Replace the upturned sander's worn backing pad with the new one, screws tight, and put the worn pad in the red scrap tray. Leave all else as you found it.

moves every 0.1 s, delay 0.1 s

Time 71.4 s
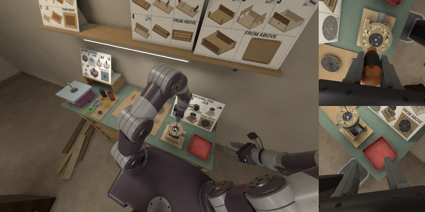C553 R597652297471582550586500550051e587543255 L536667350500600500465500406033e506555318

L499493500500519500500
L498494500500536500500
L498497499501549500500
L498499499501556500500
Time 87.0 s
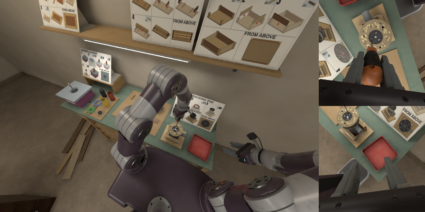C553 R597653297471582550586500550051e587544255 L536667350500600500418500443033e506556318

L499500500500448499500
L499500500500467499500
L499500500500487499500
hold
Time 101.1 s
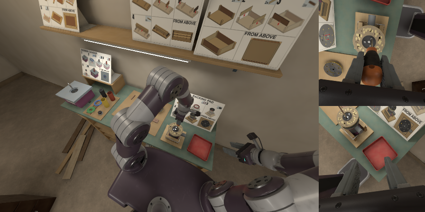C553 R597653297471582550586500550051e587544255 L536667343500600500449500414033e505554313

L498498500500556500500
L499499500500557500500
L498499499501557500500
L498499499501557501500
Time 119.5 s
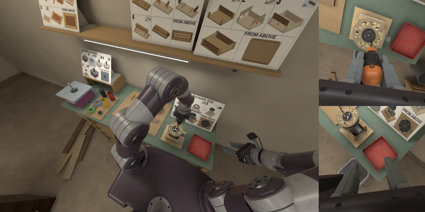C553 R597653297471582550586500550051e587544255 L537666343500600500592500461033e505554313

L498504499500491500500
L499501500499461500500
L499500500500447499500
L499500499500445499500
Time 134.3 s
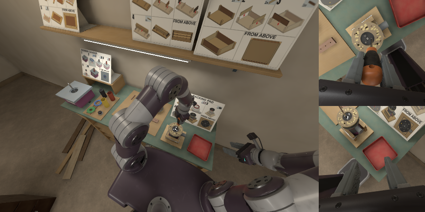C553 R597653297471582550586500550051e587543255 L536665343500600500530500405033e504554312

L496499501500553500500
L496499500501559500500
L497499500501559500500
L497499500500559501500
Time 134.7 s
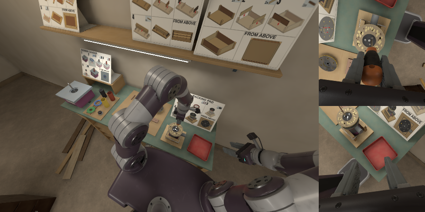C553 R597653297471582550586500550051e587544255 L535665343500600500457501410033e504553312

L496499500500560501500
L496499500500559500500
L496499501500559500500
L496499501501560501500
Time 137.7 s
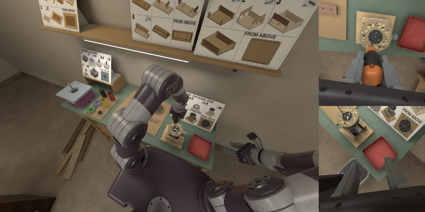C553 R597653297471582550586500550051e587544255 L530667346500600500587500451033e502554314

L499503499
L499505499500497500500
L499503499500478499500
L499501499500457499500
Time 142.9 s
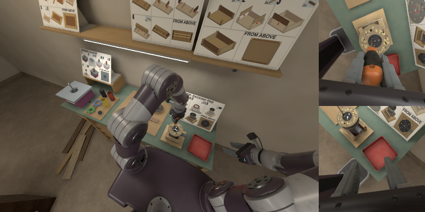C553 R597653297471582550586500550051e587544255 L530667346500600500589500545033e502554314

L499498499501557500500
L499500499500555500500
L499503498500542500500
L499505499500524500500
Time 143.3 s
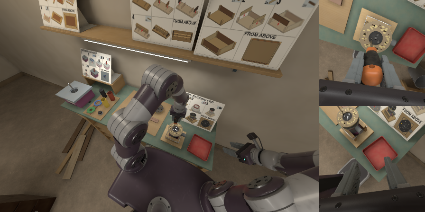C553 R597653297471582550586500550051e587544255 L530667346500600500595500467033e502554314

L499504499500491500500
L499501499500461499500
L499500499500447499500
L498500500499445499500
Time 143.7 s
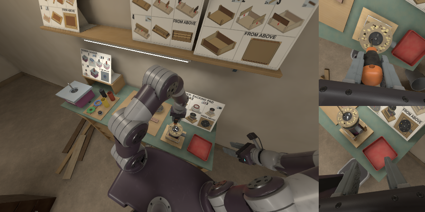C553 R597653297471582550586500550051e587544255 L530668346500600501600500491033e502554315

L499500500499444499500
L499500500499444499500
L499500499499444500500
L498500499500444499500
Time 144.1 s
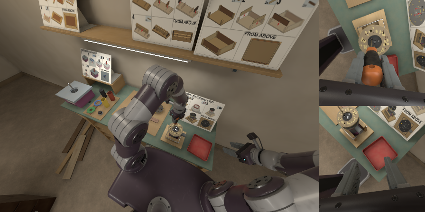C553 R597653297471582550586500550051e587544255 L530668346500600500575500566033e502554315

L498500499500444499500
L498500499499444499500
L499500499499444499500
L499500499499444499500
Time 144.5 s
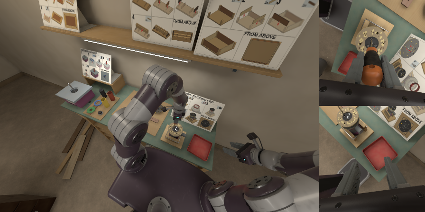C553 R597653297471582550586500550051e587544255 L530668346500600501504499600033e502554315

L499500499499444499500
L499500499499444499500
L499500499499444499500
L499500499500445499500
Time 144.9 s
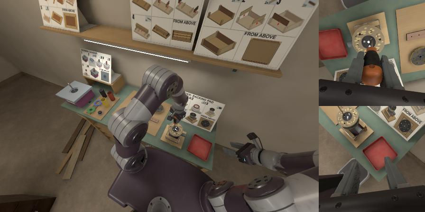C553 R597653297471582550586500550051e587544255 L530668346500600500430500571033e502554315

L499500499500444499500
L499500499500444499500
L499500499499444499500
L499500499500444499500
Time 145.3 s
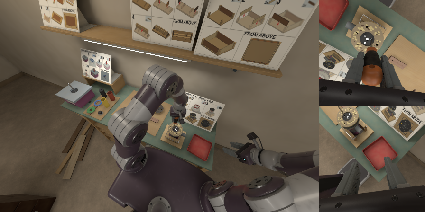C553 R597653297471582550586500550051e587544255 L530668346500600500400500498033e502554315

L499500499500444499500
L499500499500444499500
L499500499500444499500
L499500499500448499500
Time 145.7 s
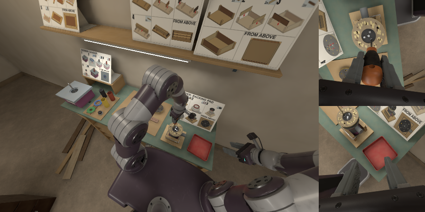C553 R597653297471582550586500550051e587544255 L530668346500600500432500426033e502554315

L499500499500466499500
hold
hold
L499500499500500500500
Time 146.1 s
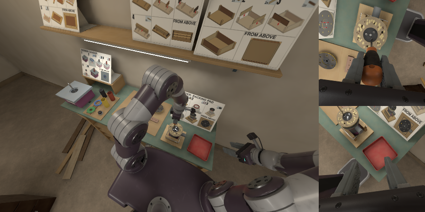C553 R597653297471582550586500550051e587544255 L530668346500600500466500406033e502554314

hold
hold
L499496499500508500500
L499493499500519500500
L499494499500535500500
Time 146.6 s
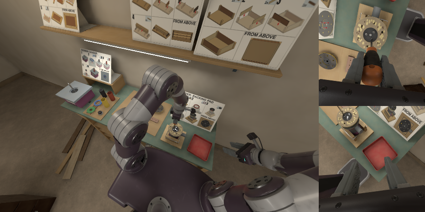C553 R597653297471582550586500550051e587544255 L530668346500600501463500407033e502554314

L498497499500549500500
L498499500500556501500
L498499500500557501500
L498499500500557500500
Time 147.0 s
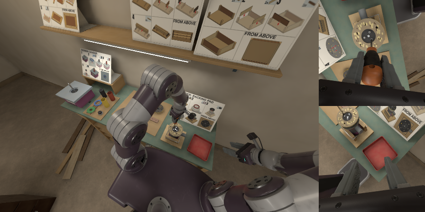C553 R597653297471582550586500550051e587544255 L530666346500600500415500448033e501553314

L498499500500558500500
L498499499500557501500
L499499499501557501500
L499499500501558500500
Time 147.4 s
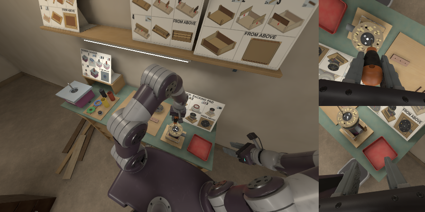C553 R597653297471582550586500550051e587544255 L530666346500600500404500527033e501553314

L499499500500558500500
L499499500500558501500
L499499500501557501500
L499499500501557500500
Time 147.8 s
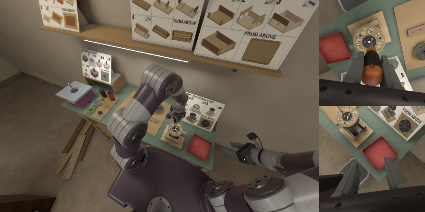C553 R597653297471582550586500550051e587544255 L530666346500600500456500590033e501553314

L499499499500558500500
L499499499500558500500
L500499499501557500500
L500499499501557500500
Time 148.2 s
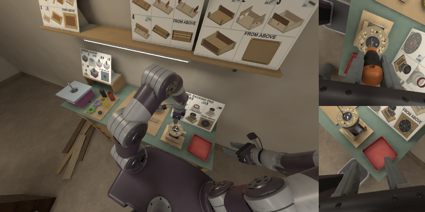C553 R597653297471582550586500550051e587544255 L530666346500600500537500593033e501554314

L499499499501557501500
L499499499500557500500
L499499499500558500500
L499499499501557500500
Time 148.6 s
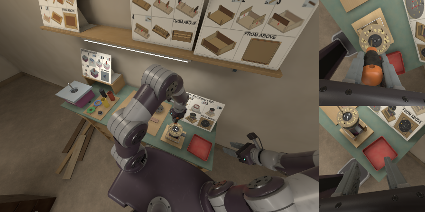C553 R597653297471582550586500550051e587544255 L530666346500600500593500536033e502554314

L499499498501555500500
L499502498500543500500
L499505499500524500500
L499504500500490500500
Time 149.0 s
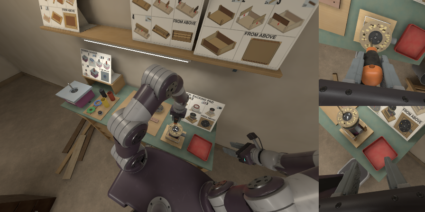C553 R597653297471582550586500550051e587544255 L530667346500600500592500462033e502554314

L499501499500461499500
L498500499500447499500
L499500500500445499500
L499500500499444499500
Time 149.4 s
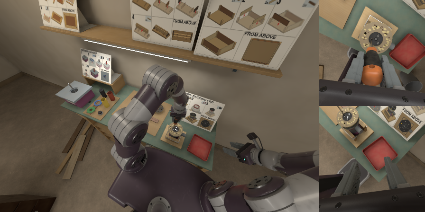C553 R597653297471582550586500550051e587544255 L530668346500600501600500501033e502554315

L499500500499444499500
L499500499499445499500
L499500499499445499500
L498500499499444499500
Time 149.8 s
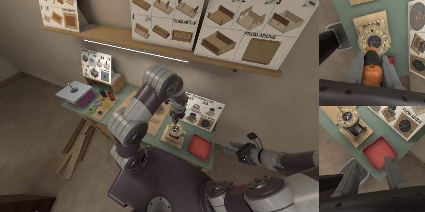C553 R597653297471582550586500550051e587544255 L530668346500600500568500573033e502554315

L498500499499444499500
L499500499499444499500
L499500499499444500500
L499500499499444499500
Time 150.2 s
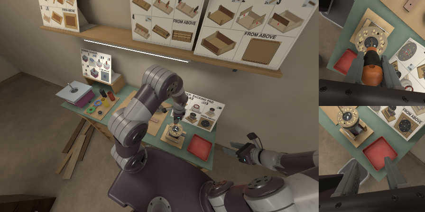C553 R597653297471582550586500550051e587544255 L530668346500600500494500600033e502554315

L498500499499445499500
L498500498500445499500
L499500498500444499500
L499500499499444499500
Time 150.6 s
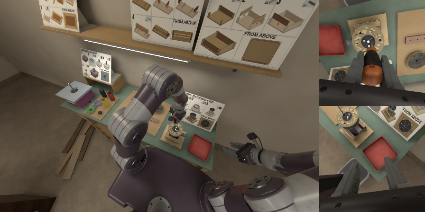C553 R597653297471582550586500550051e587544255 L530668346500600500423500564033e502554315

L499500499499444499500
L499500499499444499500
L499500499500444499500
L499500499500444499500
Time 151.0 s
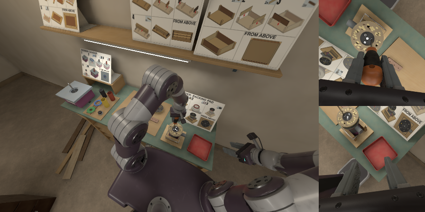C553 R597653297471582550586500550051e587544255 L530668346500600500401500489033e502554315

L499500499500444499500
L499500499500444499500
L499500499499448499500
L499500499500467499500
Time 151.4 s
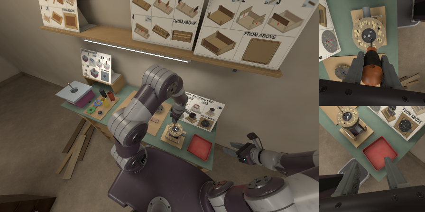C553 R597653297471582550586500550051e587544255 L530668346500600500440500420033e502554315

L499500499500487500500
hold
hold
L499496499500508500500
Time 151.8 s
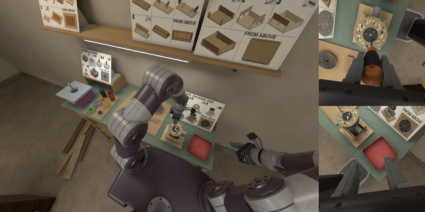C553 R597653297471582550586500550051e587544255 L530668346500600500467500406033e502554315

L499493499500519500500
L498494499500536500500
L498497499500549500500
L498499499500556500500
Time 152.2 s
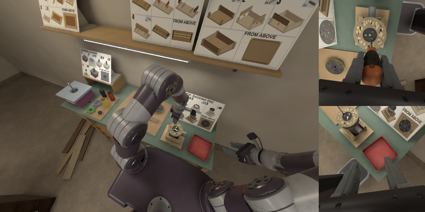C553 R597653297471582550586500550051e587544255 L530666346500600500442500418033e501553314

L498499500500557501500
L498499500500557501500
L499499500500557500500
L499499500500557500500
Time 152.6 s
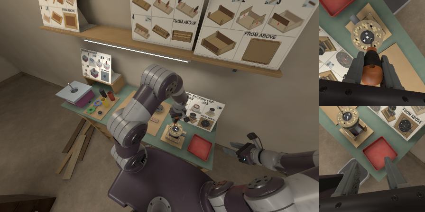C553 R597653297471582550586500550051e587544255 L530666346500600500401500486033e501553314

L499499500501557500500
L499499500501558500500
L499499499501558501500
L499499499500557501500
